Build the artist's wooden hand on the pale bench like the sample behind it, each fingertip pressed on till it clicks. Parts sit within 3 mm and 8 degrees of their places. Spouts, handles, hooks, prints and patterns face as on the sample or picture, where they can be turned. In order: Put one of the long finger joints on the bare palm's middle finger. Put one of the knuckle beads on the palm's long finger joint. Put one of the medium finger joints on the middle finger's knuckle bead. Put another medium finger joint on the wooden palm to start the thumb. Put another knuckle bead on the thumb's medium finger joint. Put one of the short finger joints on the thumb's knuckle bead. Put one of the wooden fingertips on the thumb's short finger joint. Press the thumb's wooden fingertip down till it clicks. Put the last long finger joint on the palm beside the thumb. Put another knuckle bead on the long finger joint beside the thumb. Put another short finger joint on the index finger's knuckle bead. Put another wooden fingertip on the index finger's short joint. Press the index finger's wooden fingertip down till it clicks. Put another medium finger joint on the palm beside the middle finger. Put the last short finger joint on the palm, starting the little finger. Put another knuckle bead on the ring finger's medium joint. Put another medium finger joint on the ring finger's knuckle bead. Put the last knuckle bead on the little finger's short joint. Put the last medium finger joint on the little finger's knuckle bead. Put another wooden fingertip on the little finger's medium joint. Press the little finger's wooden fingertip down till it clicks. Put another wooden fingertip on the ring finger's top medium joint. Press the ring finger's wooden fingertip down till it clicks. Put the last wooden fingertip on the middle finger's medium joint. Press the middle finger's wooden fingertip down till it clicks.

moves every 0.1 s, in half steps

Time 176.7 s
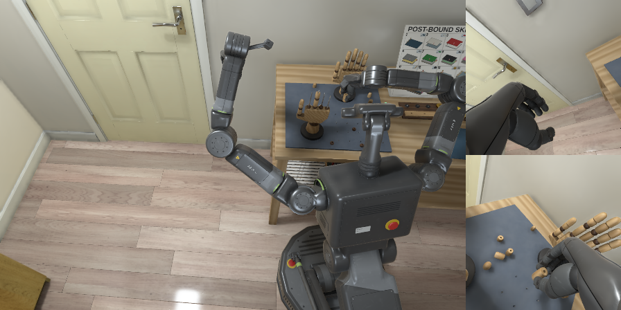C555 R608747491500600500482500598009t516535625i521561627m504557626r487570622l472572609e691712458 L499704482500600500516500401029t515475624i521431625m504431625r488430622l472428609e484715412

R430404481
R432408479
R431406478500502500500
R429410474
R427418468
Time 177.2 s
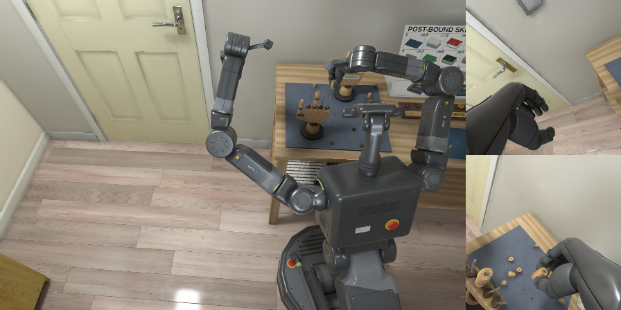C555 R589723486500600499483501599009t516535625i521561627m504557626r487570622l472572609e669699455 L498704482500600500516500401029t515475624i521431625m504431625r488430622l472428609e484715412

R423432457
R419444448501502502500e410462463
R427468449
R441486457
R464504471
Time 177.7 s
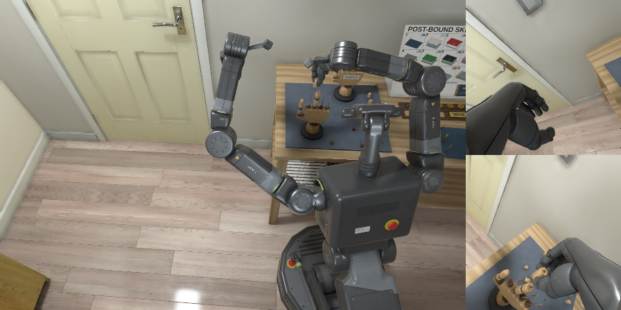C555 R570712474500600500484500599009t516535625i521561627m504557626r487570622l472572609e649691447 L498704482500600500516500401029t515475624i521431625m504431625r488430622l472428609e484715412

R484512482
R495510492
hold
R502498499
hold
hold
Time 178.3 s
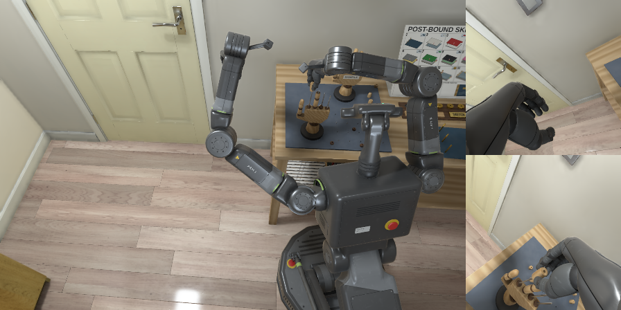C555 R567714472500600500484500599009t516535625i521561627m504557626r487570622l472572609e647691447 L498704482500600500516500401029t515475624i521431625m504431625r488430622l472428609e484715412

R505502497506502501500
R507508496509500503500
R507510496509500503500
R505508497
R502508499
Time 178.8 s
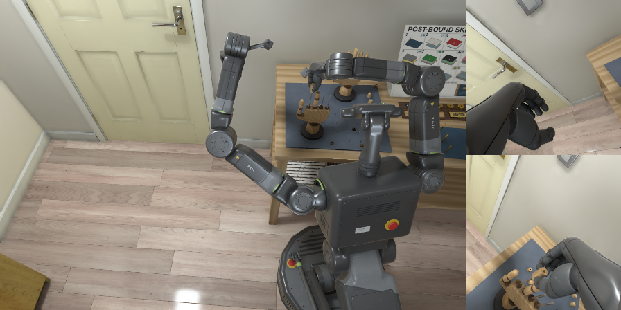C555 R568716472498600505484495599009t516535625i521561627m504557626r487570622l472572609e649691448 L499704482500600500516500401029t515475624i521431625m504431625r488430622l472428609e484715412

R502508499
R502506499
hold
R503498498
hold
R503500498
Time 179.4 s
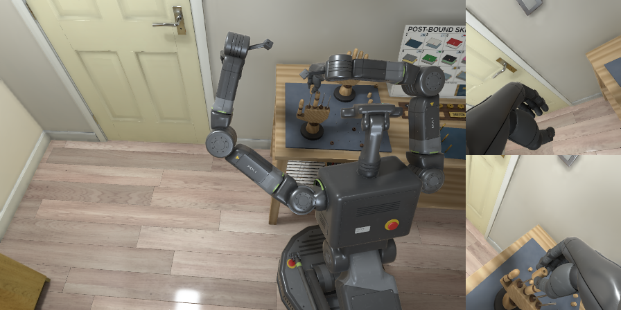C555 R568718472498600505484495599009t516535625i521561627m504557626r487570622l472572609e650691448 L498704482500600500516500401029t515475624i521431625m504431625r488430622l472428609e484715412

R503516498
R503534498
R503556498
R503570498
R503564498
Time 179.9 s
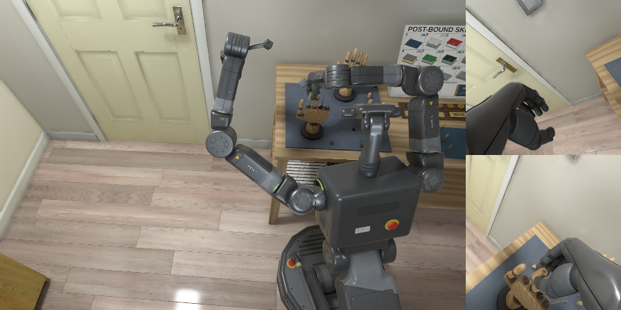C555 R568728472498600505484495599009t516535625i521561627m504557626r487570622l472572609e651695452 L498704482500600500516500401029t515475624i521431625m504431625r488430622l472428609e484715412

R502548499
R502524499
hold
R502498496
hold
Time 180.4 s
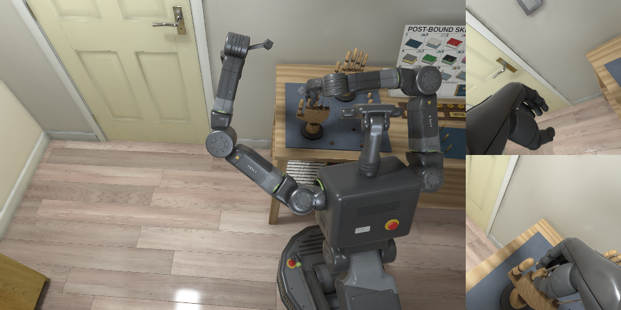C555 R568735472498600505484495599009t516535625i521561627m504557626r487570622l472572609e652697454 L498704482500600500516500401029t515475624i521431625m504431625r488430622l472428609e484715412

Rt498502499i500497499m500499499
Rt499500500i500499500m500499500
R502496499t501500500i500501500m500501500r500501500l500501500
R502486499t501500500i500502500m500501500r500502500l500502500
R502476499t500499500i500502500m500502500r500503500l500503500
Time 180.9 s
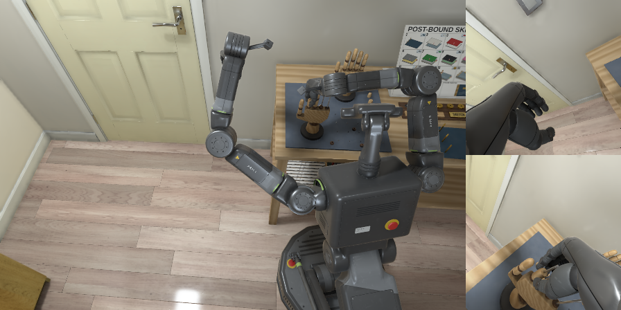C555 R568734472498600505484495599012t516533625i522562627m504558626r487571622l472573609e652697454 L498704482500600500516500401029t515475624i521431625m504431625r488430622l472428609e484715412

R503460498t500498500i500503500m500502500r500503500l500503500
R503448498t500495499i499506499m500506499r500505500l500505500e495482482
R503436498t499491499i499509498m500510499r500509500l500509500
R503432498t499493500i500505499r500506500l500507500
R515442497500504500500t499497500i500502499r500502500l500502500
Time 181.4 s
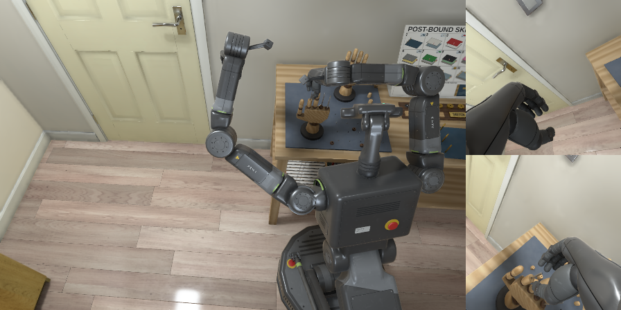C555 R568723472498600505484495599027t515526624i521569626m504566625r487579622l472581609e650692449 L498704482500600500516500401029t515475624i521431625m504431625r488430622l472428609e484715412

R531458497500508500500i500499500m500501500r500498500l500498500
R558478494500516500500r500496500l500496500
R581494493498524501500i500499500r500495500l500496500
R592518491497528499500r500495500l500496500
R587540494497528499500r500496500l500496500
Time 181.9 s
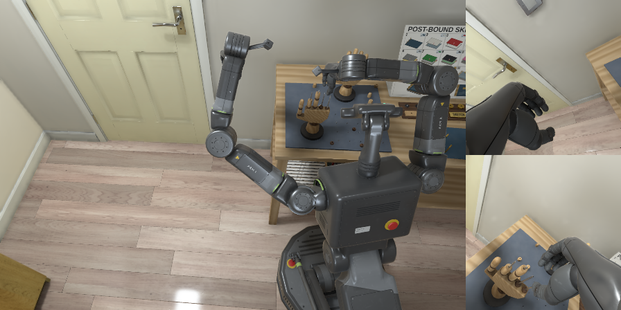C555 R583717471499600504500496600029t515525624i521569626m504569625r487574622l472577609e661690447 L499704482500600500516500401029t515475624i521431625m504431625r488430622l472428609e484715412

R571566495499526498500r500496500l500495500
R556584498499524498500r500496500l500495500e539518516
R540596496497522499500e524520518
R529602493497520499500e510522522
R520604487497520499500e494524523
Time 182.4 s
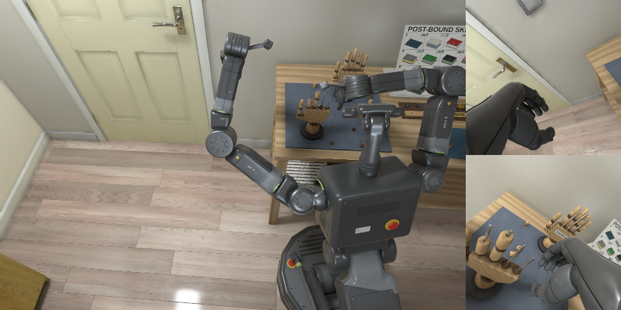C555 R596740470500600503521497598029t515525624i521569626m504569625r487569622l472571609e670695451 L498704482500600500516500401029t515475624i521431625m504431625r488430622l472428609e484715412

R512602478497522499500
R503598465497524499500
R499590453497526499500
R493580441498526501500
R489570438498524501500e434504504
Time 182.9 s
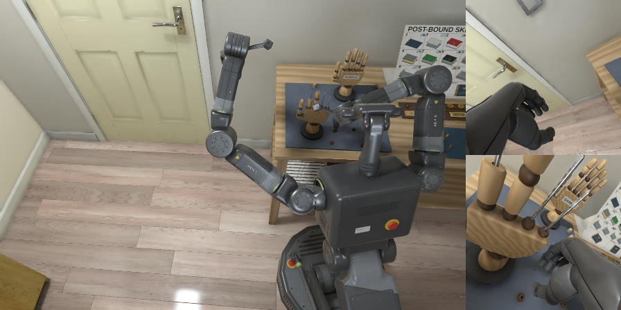C555 R597762462501600501539499592029t515525624i521569626m504569625r487569622l472571609e660699456 L498704482500600500516500401029t515475624i521431625m504431625r488430622l472428609e484715412

R491552453498516501500
R496538472498510501500
R500520488
hold
R502498499
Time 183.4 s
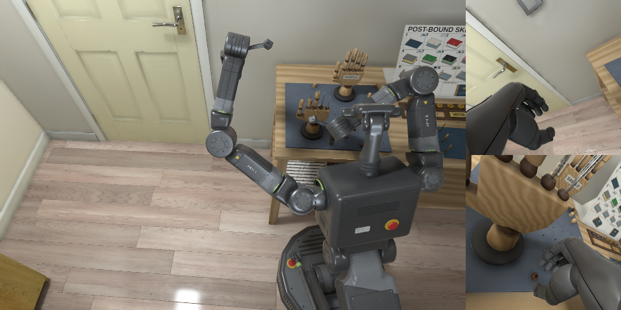C555 R595773454500600500549500587029t515525624i521569626m504569625r487569622l472571609e652700457 L499704482500600500516500401029t515475624i521431625m504431625r488430622l472428609e484715412

hold
R502498499
R502506499
R502516499
R503520498
R502518499
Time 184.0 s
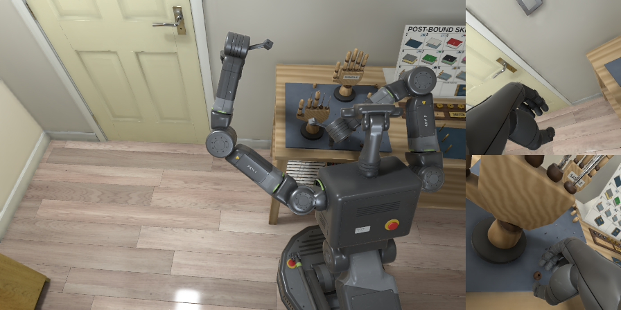C555 R595776454500600500548500587029t515525624i521569626m504569625r487569622l472571609e651701457 L498704482500600500516500401029t515475624i521431625m504431625r488430622l472428609e484715412

R502512499
hold
hold
hold
Rt501508501i501496501m499496501
hold
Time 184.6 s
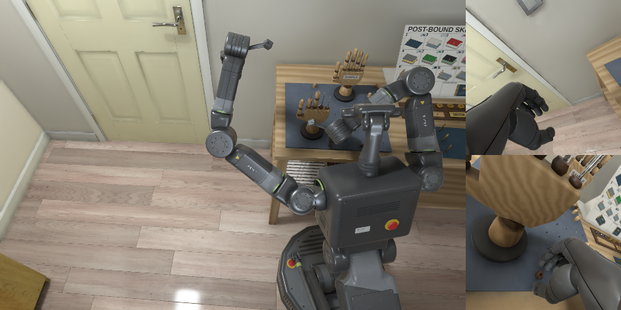C555 R595778454500600500548500587024t515529625i522567626m504567626r487569622l472571609e651702458 L498704482500600500516500401029t515475624i521431625m504431625r488430622l472428609e484715412

Rt501509500m499496501
Rt501506499i500496500m500496500
Ri500496500m500496500
Ri500496500m500496501
Rt500501500i499495499m500496500
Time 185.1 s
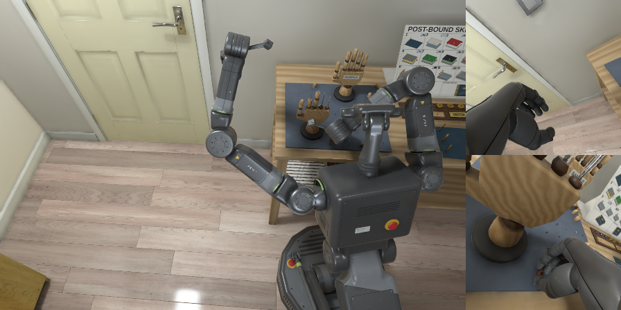C555 R595778454500600500549500587011t516536624i522562627m503561627r487569622l472571609e651702458 L498704482500600500516500401029t515475624i521431625m504431625r488430622l472428609e484715412

Ri499494499m501495499
Rt499502500i499494499m501494499
Rt499505499i499494499m501494499
Rt499508498i499493498m501494498
Rm501494497
